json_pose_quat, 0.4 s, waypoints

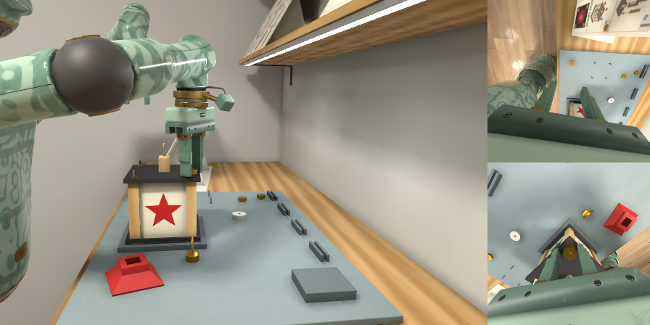R 504 -53 170, 0 0 -100, -53 -85 0, 33. L 363 301 293, 0 0 -100, 98 -18 0, 46. Base. Camera 487 -805 322, 16 97 -18, 99 -16 2
{"right": {"position": [0.504, -0.053, 0.170], "rotation": [0.001, 0.961, -0.277, -0.001], "gripper": 0.033}, "left": {"position": [0.363, 0.301, 0.293], "rotation": [0.001, 0.767, 0.641, -0.001], "gripper": 0.046}, "base": [0.000, 0.000, 0.000]}

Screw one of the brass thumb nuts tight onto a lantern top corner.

{"right": {"position": [0.503, -0.053, 0.170], "rotation": [-0.003, 0.986, 0.165, -0.001]}, "left": {"position": [0.362, 0.302, 0.293]}}
